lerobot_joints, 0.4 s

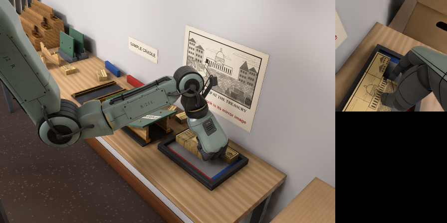R joints 57 13 99 -9 -93 68, 383 -453 42, 40 18 -90, -46 -81 -36, 20, tips 20 29 149, 20 84 150, 8 52 86, -13 48 77. Torso joints 612. Base. Camera -346 -540 646, 80 25 -55, 32 -95 5
{"j1.pos": 56.5, "j2.pos": 12.9, "j3.pos": 98.7, "j4.pos": -9.2, "j5.pos": -93.0, "j6.pos": 68.3, "grip.pos": 17, "thumb_x.pos": 19.8, "thumb_y.pos": 28.9, "thumb_z.pos": 148.6, "index_x.pos": 20.1, "index_y.pos": 84.0, "index_z.pos": 150.0, "middle_x.pos": 8.3, "middle_y.pos": 52.1, "middle_z.pos": 86.2, "ring_x.pos": -13.4, "ring_y.pos": 48.5, "ring_z.pos": 77.2, "t1.pos": 611.8, "forward.pos": 0.0, "left.pos": 0.0, "turn_left.pos": 0.0}

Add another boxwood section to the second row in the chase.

{"j1.pos": 56.0, "j2.pos": 12.8, "j3.pos": 98.9, "j4.pos": -9.3, "j5.pos": -93.2, "j6.pos": 68.7, "grip.pos": 17, "thumb_x.pos": 20.1, "thumb_y.pos": 29.4, "thumb_z.pos": 148.7, "index_x.pos": 20.0, "index_y.pos": 83.1, "index_z.pos": 149.9, "middle_x.pos": 8.2, "middle_y.pos": 52.0, "middle_z.pos": 86.0, "ring_x.pos": -13.4, "ring_y.pos": 48.5, "ring_z.pos": 77.3, "t1.pos": 611.8, "forward.pos": 0.0, "left.pos": 0.0, "turn_left.pos": 0.0}
